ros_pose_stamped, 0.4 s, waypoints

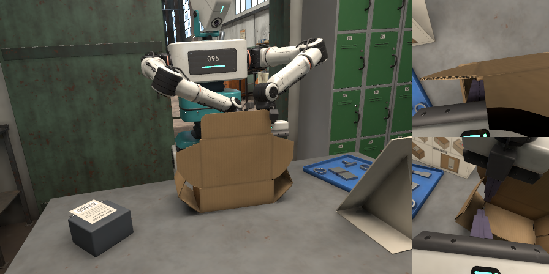R 438 72 91, 73 13 -68, 22 -97 6, 0. L 513 68 87, 14 -4 -99, -3 -100 3, 0. Base. Camera 1278 -293 460, -94 20 -28, 23 97 -6
right_pose: {position: {x: 0.4378, y: 0.0724, z: 0.0913}, orientation: {x: -0.908, y: -0.115, z: -0.403, w: 0.018}}
right_gripper: {position: 0.0000}
left_pose: {position: {x: 0.5129, y: 0.0679, z: 0.0869}, orientation: {x: 0.997, y: -0.013, z: 0.071, w: 0.017}}
left_gripper: {position: 0.0000}
base: {forward: 0.0000, left: 0.0000, turn_left: 0.000}

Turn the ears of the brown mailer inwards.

right_pose: {position: {x: 0.4339, y: 0.0699, z: 0.0727}, orientation: {x: -0.916, y: -0.119, z: -0.383, w: 0.014}}
right_gripper: {position: 0.0004}
left_pose: {position: {x: 0.4813, y: 0.0698, z: 0.0782}, orientation: {x: 1.000, y: -0.016, z: -0.002, w: 0.015}}
left_gripper: {position: 0.0050}
base: {forward: 0.0001, left: 0.0000, turn_left: 0.000}
